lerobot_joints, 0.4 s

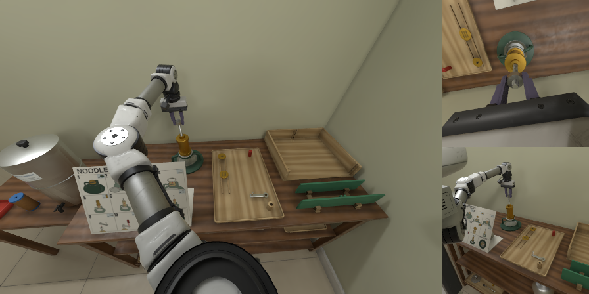R joints -42 101 87 55 82 98 163, 881 160 293, 1 0 -100, -5 100 0, 29. Torso joints 667. Base. Camera 253 -6 703, 73 -5 -69, -7 -100 0
{"j1.pos": -42.1, "j2.pos": 101.1, "j3.pos": 87.1, "j4.pos": 55.0, "j5.pos": 82.5, "j6.pos": 98.2, "j7.pos": 163.5, "grip.pos": 26, "t1.pos": 666.8, "forward.pos": 0.0, "left.pos": 0.0, "turn_left.pos": 0.0}

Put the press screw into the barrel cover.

{"j1.pos": -42.2, "j2.pos": 100.8, "j3.pos": 87.3, "j4.pos": 55.4, "j5.pos": 82.4, "j6.pos": 98.3, "j7.pos": 163.7, "grip.pos": 36, "t1.pos": 666.6, "forward.pos": -0.1, "left.pos": -0.2, "turn_left.pos": 0.0}
